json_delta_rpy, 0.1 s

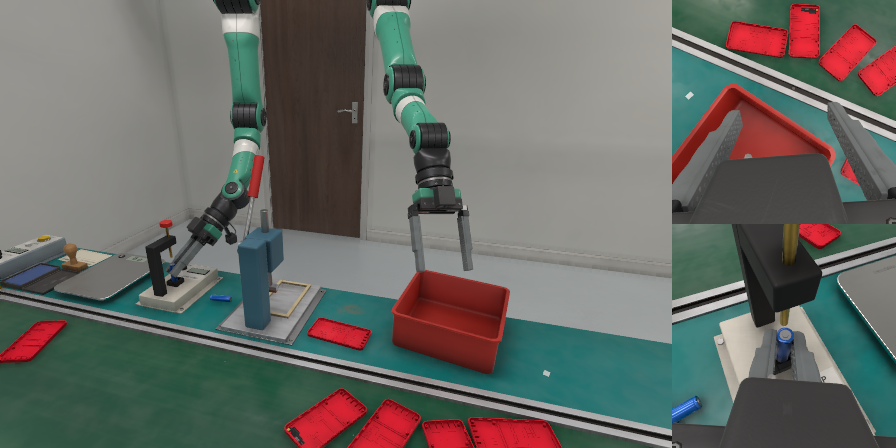R 232 -398 827, 45 -65 -61, -83 -55 -3, 13. L 571 129 957, 57 -7 -82, -2 -100 7, 80. Base. Camera 1136 -194 1274, -91 20 -36, 21 98 0

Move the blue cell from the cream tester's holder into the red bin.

{"right": {"position": {"x": 0.4, "y": 0.6, "z": 1.1}, "rotation": {"roll": -0.5, "pitch": 1.2, "yaw": -2.2}, "grip": 0.00}}
